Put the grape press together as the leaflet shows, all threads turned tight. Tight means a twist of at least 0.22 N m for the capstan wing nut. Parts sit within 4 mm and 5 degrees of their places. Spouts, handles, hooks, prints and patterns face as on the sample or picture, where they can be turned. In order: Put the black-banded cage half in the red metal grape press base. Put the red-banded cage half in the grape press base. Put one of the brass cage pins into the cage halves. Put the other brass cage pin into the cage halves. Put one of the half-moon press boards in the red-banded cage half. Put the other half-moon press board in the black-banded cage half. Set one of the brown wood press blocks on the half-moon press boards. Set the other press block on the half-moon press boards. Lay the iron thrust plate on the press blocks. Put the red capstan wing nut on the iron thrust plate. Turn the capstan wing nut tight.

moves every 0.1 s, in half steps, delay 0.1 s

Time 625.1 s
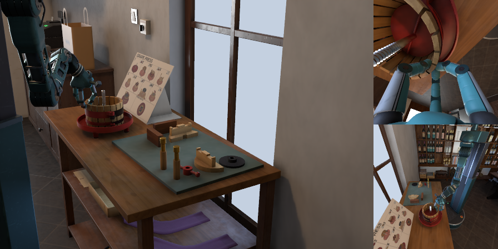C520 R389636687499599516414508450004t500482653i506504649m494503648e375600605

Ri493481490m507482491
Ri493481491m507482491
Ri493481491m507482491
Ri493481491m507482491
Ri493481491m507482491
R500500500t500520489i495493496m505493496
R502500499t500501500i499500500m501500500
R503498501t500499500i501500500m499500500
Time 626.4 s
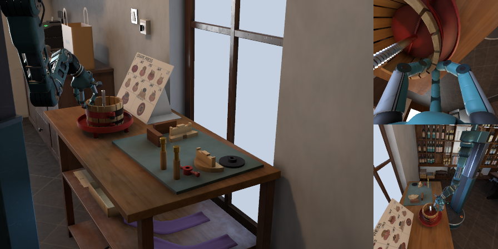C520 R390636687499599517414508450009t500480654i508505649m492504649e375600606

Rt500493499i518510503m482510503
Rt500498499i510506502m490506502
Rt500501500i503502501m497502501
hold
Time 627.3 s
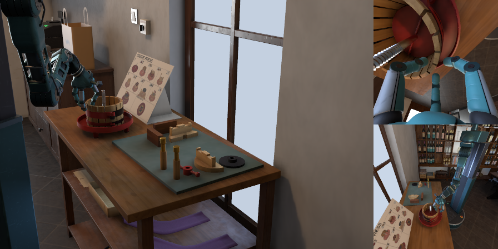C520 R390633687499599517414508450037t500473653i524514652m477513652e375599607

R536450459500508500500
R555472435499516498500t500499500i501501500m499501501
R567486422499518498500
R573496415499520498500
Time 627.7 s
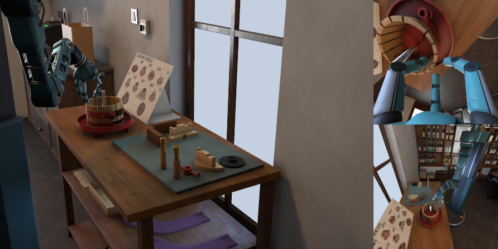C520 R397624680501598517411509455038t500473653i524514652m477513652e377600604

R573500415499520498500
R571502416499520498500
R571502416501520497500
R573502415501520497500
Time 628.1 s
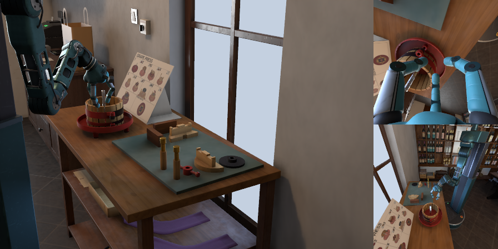C520 R415624659505598517405510470040t500472653i525514652m476514653e379604589

R574502417501520497500
R572504418501520497500
R571506416501520497500
R571506416501520497500
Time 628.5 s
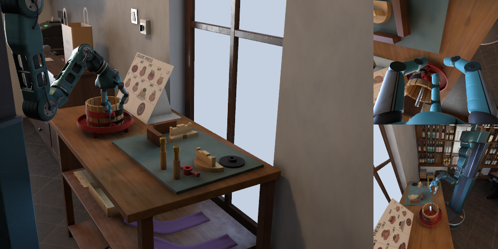C520 R431625641508598518402511485040t500472653i525514652m476514653e377604580

R574504417501520497500
R572506418501520497500
R571506416503520497500
R571506416503520497500
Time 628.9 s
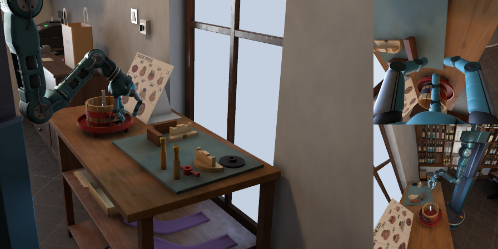C520 R447626623512598518401512500040t500472653i525514652m476514653e376604578

R573504415503520497500
R573504415501520497500
R573504415501520497500
R569504421503520497500
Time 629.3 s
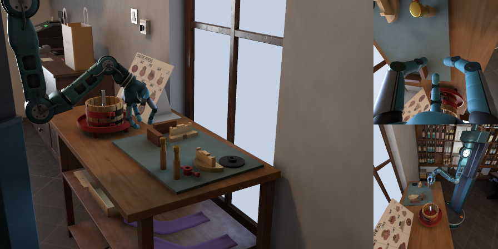C520 R461627606515597519402513513040t500472653i525514652m476514653e380604579

R563502428503518497500
R549502442501514497500
R533500462499510498500
R518500480
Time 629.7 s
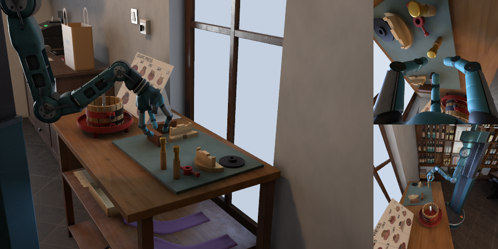C520 R475628591519596519404514526040t500472653i525514652m476514653e388603579

hold
R501500497
hold
hold
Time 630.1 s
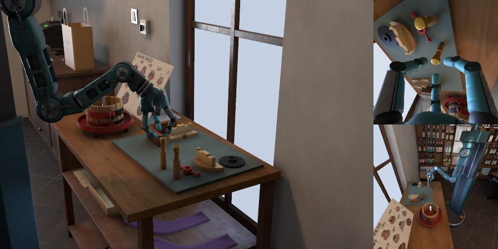C520 R477628588520596518405514528040t500472653i525514652m476514653e390603579

hold
R502518506503500501500
R506536511t500502500i498499500m502499500
R508542510502500499500t500505499i495497499m506497498
R507536508t500502500i499499500m502499500
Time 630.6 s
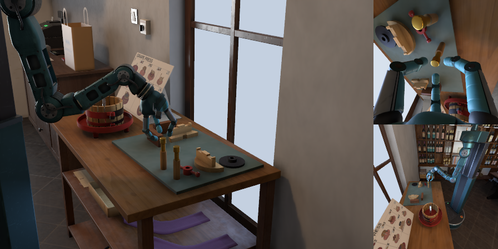C520 R478631589519596519405513528039t500472653i524514652m476514653e389603579

R504522505i499500500
hold
hold
Rt500503500i498499501m503498500
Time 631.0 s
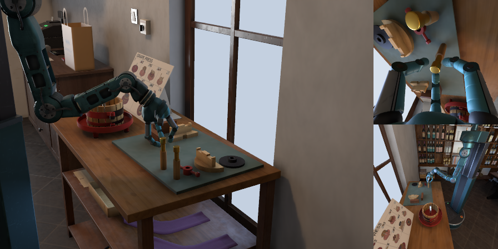C520 R479637590520596520405514528034t500474653i522513652m478513653e388603579

Rt500509500i493496501m508495500
Rt500511500i490494500m509495500
Rt500505498i494496497m507496497
Rt500510495i487493493m513492493
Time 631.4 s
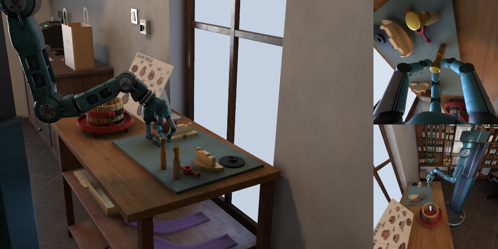C520 R479636590520596520405514528019t500482653i516509653m485509653e388603579

Rt500515492i481489488m519489488
R502494499t500513494i484490491m516491491
R502474499t500510496i487492493m513492493
R500448500
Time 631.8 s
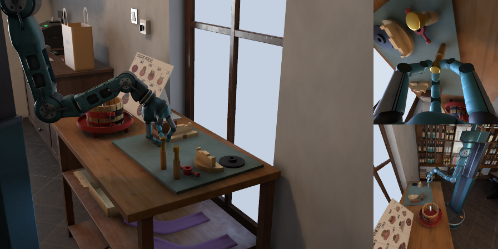C520 R479636590520596520405514528016t500484652i515509652m486508652e388603579

R500420500
R496402506t500511494i486492492m514492492
R478420534501496502500t500513494i484490491m516491491
R456450565501492502500t500514493i482489490m518490489
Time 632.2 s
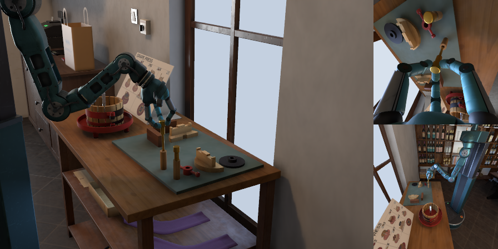C520 R477617593520596520405514527016t500484652i515509652m486508652e395602580

R444472585498490501500t500514493i481489489m519489489
R438482593498488501500
R436488594501488502500
R438488591501488502500
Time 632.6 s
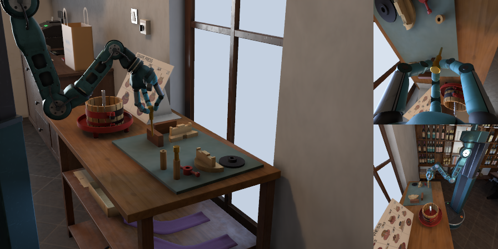C520 R464612612518596521403514519016t500484652i515509652m487508652e391603584

R439488590499488503500
R438488591499488503500
R438488593501488502500
R438488593501488502500
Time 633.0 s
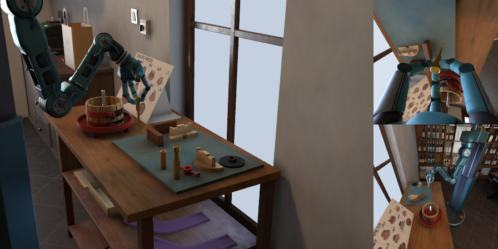C520 R452610630515597521402513512016t500484652i515509652m487508652e389602589

R438488593501488502500
R438488591501488502500
R438488591501488502500
R438488591499488503500
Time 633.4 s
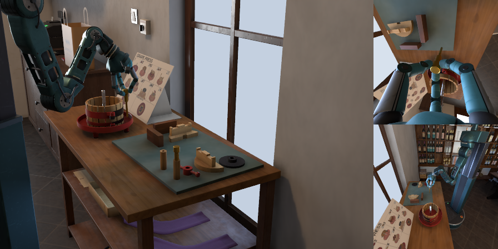C520 R437607652513597522401513502016t500484652i515509652m487508652e388600600

R438486593498488501500
R439488590500488500500
R445496582501490502500
R453504569501492502500
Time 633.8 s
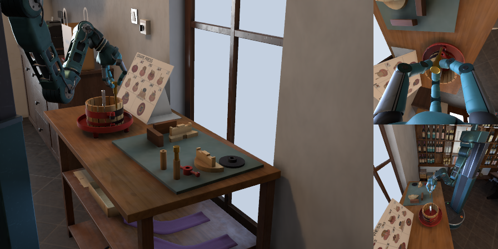C520 R423606672511597522401512494016t500484652i515509652m487508652e385597612

R472514540
R491520512t500515492i482488489
R500516500i482488489
R501506497i482488489
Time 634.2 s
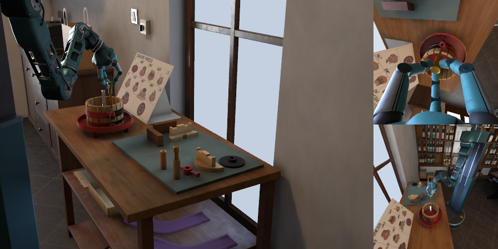C520 R419609677510597522401512492016t500484652i515509652m487508652e384596613

Ri482488489
Ri482488489
Ri482488489
Ri482488489m518489488
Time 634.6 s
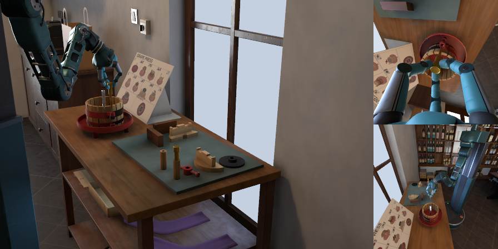C520 R420609677510597522401512492016t500484651i515509652m487508652e384596613

R502500499500498500500i482488489
R502510499i482488489
R502522499499498503500i482488489
R502532499i482488489
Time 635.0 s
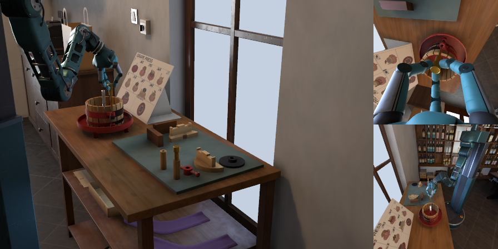C520 R420612677509597522401511491016t500484651i515509652m487508652e384597611

R502540499i482488489m518489489
R499550498i482488489
R499554498i482488489
R499546498i482488489
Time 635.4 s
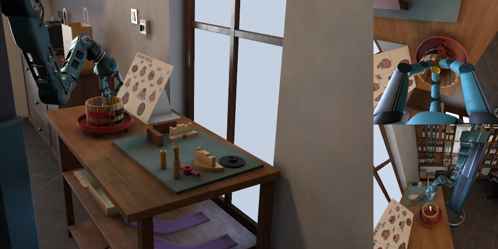C520 R420622677508597522401511490016t500484651i515509652m487508652e383599606

R500534500i482488489
R500526500i482488489
R500520500i482488489
R500510500i483488489
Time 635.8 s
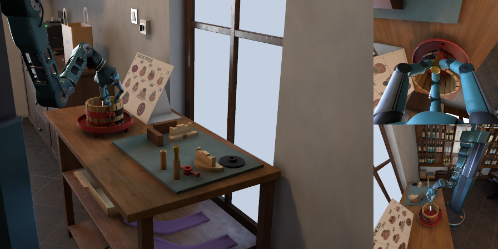C520 R420629677508597522401511490016t500484651i515509652m487508652e382600604

R500502500i483488489
Ri483488489
Ri483487489
Ri483487489
Ri483487489
R500500500t500511495i487490493m514492492
Rt500504499i495497498m505497498
Rt500499500i501500500m499500500
Rt500499500
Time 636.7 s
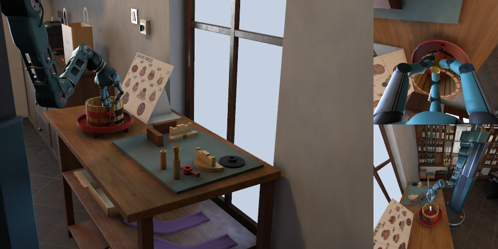C520 R420629677508597522401511490017t500483652i516509652m486508652e382600604

Rt500498499i501501499m499501499
R499498498t500498499i502501499m498501499
Rt500494500i505503500m494503500
Rt500494500i505503500m493504500
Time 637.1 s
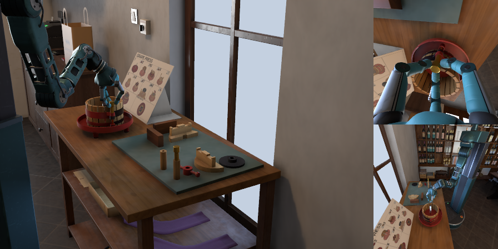C520 R420629677508597522401511490023t500480651i518510652m484509652e382600604

Rt500495501i504502501
hold
Rm499501501
Rt500499500
R500498500
R500494500
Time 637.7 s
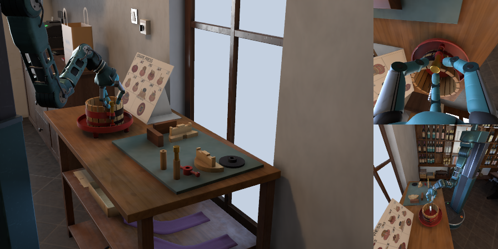C520 R420629677508597522401511490035t500474652i523513653m477513653e382600604

R500490500
R500478500
R503464497
R518458472497504499500
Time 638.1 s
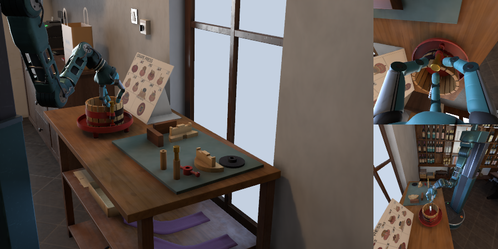C520 R420626677508597522401511490036t500474652i523513653m477513653e382600604

R536462446498508501500t500498500i502501500m498501500
R549474424498512501500
R556486414498514501500
R558494408498514501500
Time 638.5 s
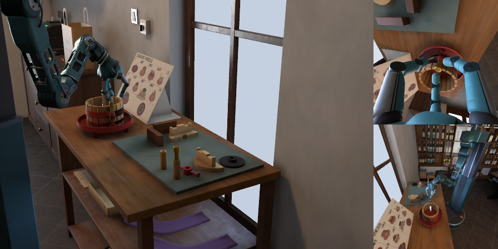C520 R428618664510597520401510497039t500472652i524514653m476514653e385601600

R558496408499514498500
R558500408499514498500
R558504408499514498500
R558506408499514498500
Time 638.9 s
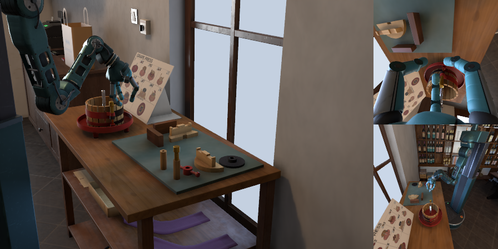C520 R440618646511597519401510506040t500472652i524514653m475514653e385602593

R557508411499516498500
R557512411499516498500
R556516409499514496500
R556516409500514496500
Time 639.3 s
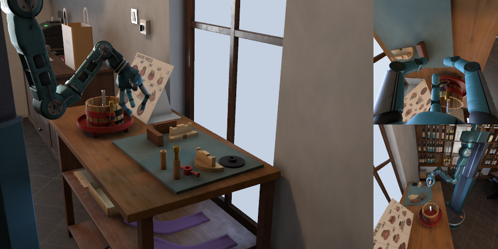C520 R452620627514597518402511517040t500472652i524514653m475514653e385603586

R557516411501516497500
R557518411501516497500
R559516410501514497500
R559514410499514498500
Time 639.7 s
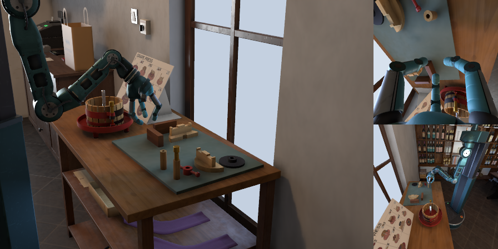C520 R465623607518597518405512528040t500472652i524514653m475514653e385604582

R559514410499516496500
R559512410500516496500
R557510411501514497500
R553508417499514498500
